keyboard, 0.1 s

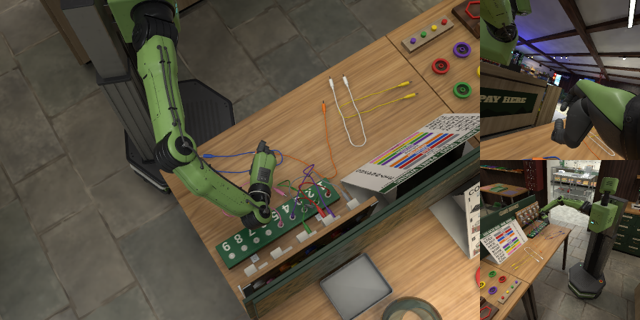R -36 1540 616, -9 71 69, 34 -63 70, 9, tips 17 30 106, 18 64 108, 7 44 74, -10 40 66. Base. Camera 2512, -5 93 36, 100 6 0

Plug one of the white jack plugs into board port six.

> d5 r8 w12 k1 q5 l4 x1
